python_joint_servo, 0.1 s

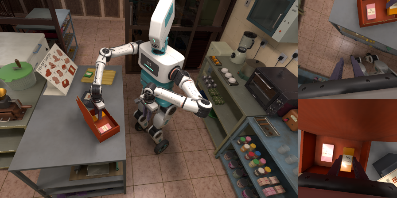R joints 94 5 -112 61 101 -71 53, 569 -31 67, 8 0 -100, 2 -100 0, 42. L joints 109 64 -99 130 101 -91 64, 341 250 186, 0 0 -100, 0 -100 0, 30. Torso joints 386. Base. Camera 828 751 1073, -49 -50 -71, -78 62 9
right.servo_j([1.644, 0.090, -1.950, 1.067, 1.755, -1.239, 0.926])
right.gripper.move(0.042)
left.servo_j([1.900, 1.126, -1.734, 2.263, 1.765, -1.584, 1.125])
left.gripper.move(0.030)
torso.move(0.386)
base.move(0.000, 0.000, 0.000)

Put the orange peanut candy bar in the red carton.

right.servo_j([1.578, 0.073, -1.960, 1.015, 1.718, -1.194, 0.909])
right.gripper.move(0.041)
left.servo_j([1.900, 1.127, -1.734, 2.264, 1.765, -1.584, 1.125])
